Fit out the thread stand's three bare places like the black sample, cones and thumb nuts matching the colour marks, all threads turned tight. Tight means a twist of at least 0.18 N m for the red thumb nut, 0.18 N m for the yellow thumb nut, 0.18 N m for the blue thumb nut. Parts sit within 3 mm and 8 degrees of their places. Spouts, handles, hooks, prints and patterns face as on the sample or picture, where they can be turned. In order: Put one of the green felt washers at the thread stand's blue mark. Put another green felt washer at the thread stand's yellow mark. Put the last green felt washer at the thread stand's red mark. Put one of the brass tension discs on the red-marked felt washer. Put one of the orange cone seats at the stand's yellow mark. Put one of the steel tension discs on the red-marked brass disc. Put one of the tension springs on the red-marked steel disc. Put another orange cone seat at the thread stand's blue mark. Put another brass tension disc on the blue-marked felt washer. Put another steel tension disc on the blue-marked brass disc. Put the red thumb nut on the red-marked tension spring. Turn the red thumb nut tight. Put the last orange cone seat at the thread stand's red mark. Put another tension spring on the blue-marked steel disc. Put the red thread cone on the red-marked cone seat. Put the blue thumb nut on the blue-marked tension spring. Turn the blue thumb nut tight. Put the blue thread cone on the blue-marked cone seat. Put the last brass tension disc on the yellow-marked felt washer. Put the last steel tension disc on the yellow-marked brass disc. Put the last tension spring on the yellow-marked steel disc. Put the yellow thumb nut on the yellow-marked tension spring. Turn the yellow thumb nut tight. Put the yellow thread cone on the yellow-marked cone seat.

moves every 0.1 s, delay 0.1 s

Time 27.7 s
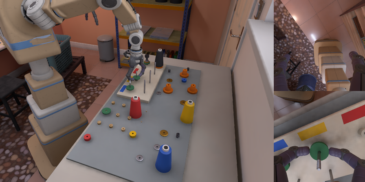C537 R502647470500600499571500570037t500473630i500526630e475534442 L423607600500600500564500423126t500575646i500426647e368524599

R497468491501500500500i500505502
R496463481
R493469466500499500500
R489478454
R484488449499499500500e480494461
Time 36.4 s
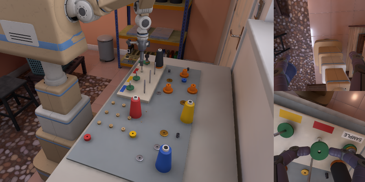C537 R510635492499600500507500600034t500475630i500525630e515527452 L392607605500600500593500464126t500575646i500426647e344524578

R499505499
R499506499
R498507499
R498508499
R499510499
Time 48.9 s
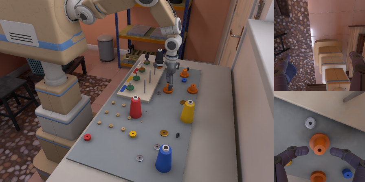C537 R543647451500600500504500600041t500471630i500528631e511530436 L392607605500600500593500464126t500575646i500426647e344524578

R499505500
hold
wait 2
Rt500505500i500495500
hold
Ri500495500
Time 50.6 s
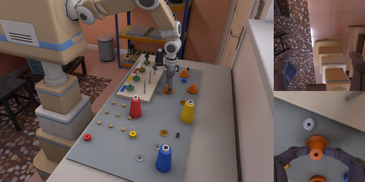C537 R543649451500600500504500600024t500473630i500514631e512533437 L392607605500600500593500464126t500575646i500426647e344524578

Rt500508498i500496497
Rt500509497i500494495
Ri500492495
R499496500t500507498i500490495
R499492500
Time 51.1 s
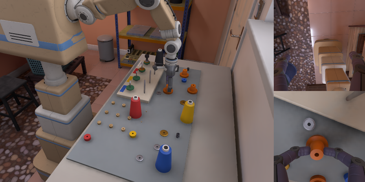C537 R543649451500600500504500600022t500476630i500514631e512533437 L392607605500600500593500464126t500575646i500426647e344524578

R499487499
R498483499
R496475501
R492466503500500501500e489476502
R486461505
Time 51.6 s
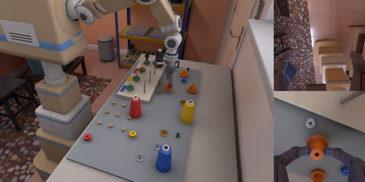C537 R542640452500600500504500600021t500476631i500514631e507524436 L392607605500600500593500464126t500575646i500426647e344524578

R480459509
R473462512500501500500
R467467514
R466478515
R466489514500501501500
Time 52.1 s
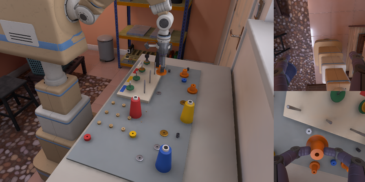C537 R531622457501600500505500600021t500476631i500514631e497511435 L392607605500600500593500464126t500575646i500426647e344524578

R473499512
R485507507
R492508503
R497503500
R498500499
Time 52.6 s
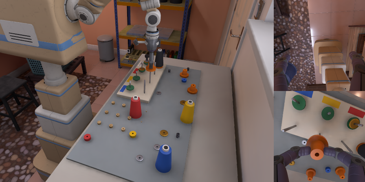C537 R520622463500600499506501600021t500476631i500514631e495509435 L392607605500600500593500464126t500575646i500426647e345524578

hold
hold
R499498502
R499499505
R498500503
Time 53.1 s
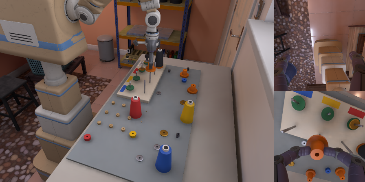C537 R520622463500600500506500600021t500476631i500514631e496510435 L392607605500600500593500464126t500575646i500426647e344524578

R498501500
R499503499
R499504499
R498506500
R498509500
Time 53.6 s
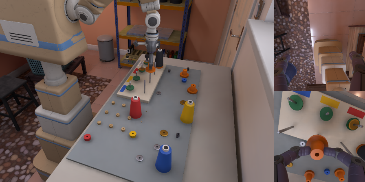C537 R520625464500600500506500600021t500476631i500514631e498512435 L392607605500600500593500464126t500575646i500426647e344524578

R499514499
R499518499
R499521499
R499523499
R498523500
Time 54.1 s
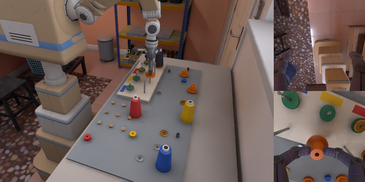C537 R520635464499600500506500600021t500476631i500514631e505520436 L392607605500600500593500464126t500575646i500426647e344524578

R498521500
R499515499
R499508499
hold
R498499500
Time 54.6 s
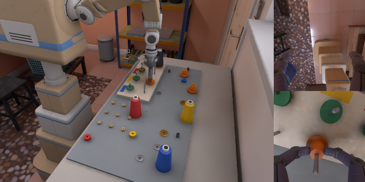C537 R520644464499600500506500600021t500476631i500514631e509526437 L392607605500600500593500464126t500575646i500426647e344524578

hold
hold
Rt500505498i500493497
R499497499t500502499i500497499
Rt500499500i500501500
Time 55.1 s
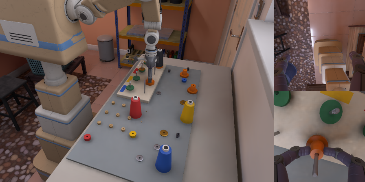C537 R520644464500600500506500600021t500476631i500514631e509526437 L392607605500600500593500464126t500575646i500426647e344524578

R499496499t500496500i500503500
R500490499t500494500i500505499
R504483499500501499500t500492499i500513499
R517483495500505499500t500498499i500511499
R528488488500509500500t500502500
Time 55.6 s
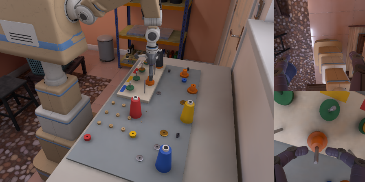C537 R522639464500600500507500600037t500469630i500522631e507523437 L392607605500600500593500464126t500575646i500426647e344524578

R527500477501513500500i500502500
R519511467501514500500t500502500
R507517465500512500500
R497519469499509499500
R493517481500505499500
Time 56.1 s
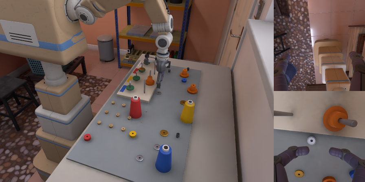C537 R532644449500600500529500596038t500472630i500527630e506524434 L392607605500600500593500464126t500575646i500426647e344524578

R495513491500502499500
R498506497
hold
hold
R498498499
R498499499
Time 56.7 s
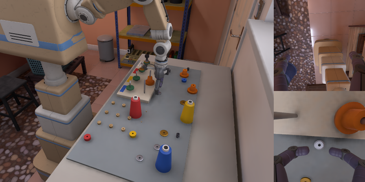C537 R531649446501600500532500595038t500472630i500527631e508528433 L392607605500600500593500464126t500575646i500426647e344524578

R499505500t500503499i500496499
R499512500t500501500i500499500
R499512500t500502499i500497499
R499509500t500500501i500501501
R499504499
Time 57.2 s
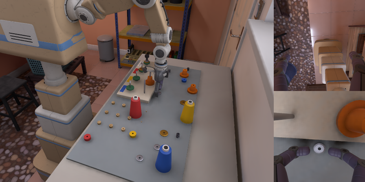C537 R531653446500600500532500595034t500474630i500525630e509531433 L392607605500600500593500464126t500575646i500426647e344524578

hold
Ri500501500
hold
Rt500505500i500495500
hold
Rt500505500i500495500
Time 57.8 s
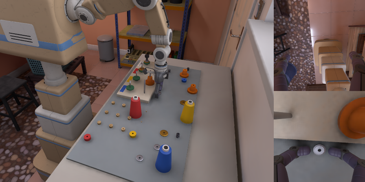C537 R531655446501600500532500595031t500476630i500524631e510533433 L392607605500600500593500464126t500575646i500426647e344524578

Ri500495500
Rt500502500i500495500
Rt500502500i500495500
Rt500503500i500495500
Rt500500499i500498499
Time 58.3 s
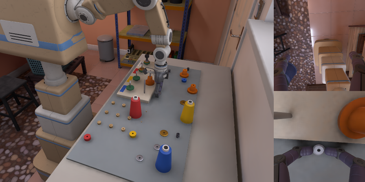C537 R531654446501600500532500595020t500480631i500517631e510533433 L392607605500600500593500464126t500575646i500426647e344524578

Rt500501498i500496497
Rt500502498i500495497
Rt500504499i500495498
R499495500t500504499
R499491500
R498485499t500504498i500494498
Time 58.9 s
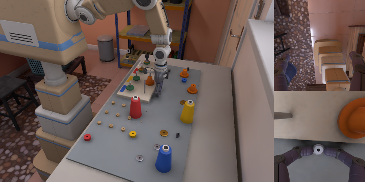C537 R531654446501600500532500595019t500481630i500516630e510532433 L392607605500600500593500464126t500575646i500426647e344524578

R498478500i500493497
R500468505500500501500
R500461512t500506497i500491496
R499461524500501500500
R498465534500501500500
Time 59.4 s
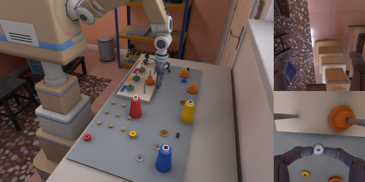C537 R531640449500600500532500595018t500481630i500516631e505522433 L392607605500600500593500464126t500575646i500426647e344524578

R495471541
R490476545e504493517
R485482545500501500500e506495518
R479487544
R473494541501501500500
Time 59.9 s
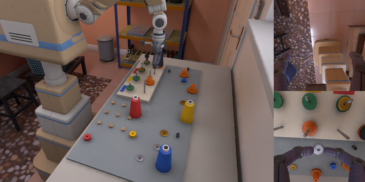C537 R527626471500600499534501594018t500481630i500516631e504515440 L392607605500600500593500464126t500575646i500426647e344524578

R468500539
R468507531
R472513523501501501500
R482514514
R491513506
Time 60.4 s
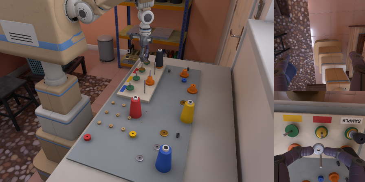C537 R512628490500600499535501594018t500481630i500516631e511521449 L392607605500600500593500464126t500575646i500426647e344524578

R496507501
hold
hold
R499499500
R499501501
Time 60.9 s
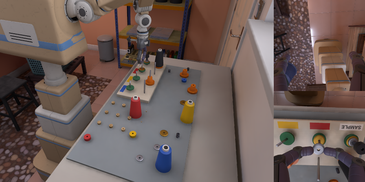C537 R510632492500600500535500594018t500481630i500516631e514525451 L392607605500600500593500464126t500575646i500426647e344524578

R499502500
R499503499
R499506499
R499510499
R499514499e506512508
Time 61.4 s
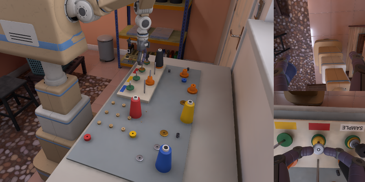C537 R510636492499600500535500594018t500481630i500516631e515527452 L392607605500600500593500464126t500575646i500426647e344524578

R499516499e507514506
R499513499
R498508499
hold
R499499499
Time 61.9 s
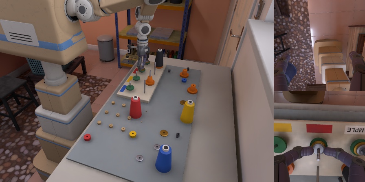C537 R510643492499600500535500594018t500481630i500516631e518534454 L392607605500600500593500464126t500575646i500426647e344524578

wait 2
Rt500504498i500493496
R499497499t500501499i500497499
Rt500499500i500501500
R499495499t500497500i500504500
R499488499t500494500i500506500
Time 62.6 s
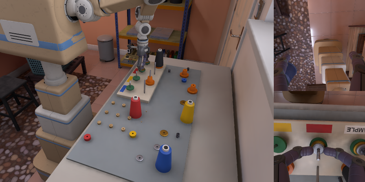C537 R510643492500600500535500594019t500480630i500516631e518534454 L392607605500600500593500464126t500575646i500426647e344524578

R502479497500499500500t500494500i500509500
R512471493500496499500
R523466489500492499500t500499500
R534467489499490500500
R543470491499487500500
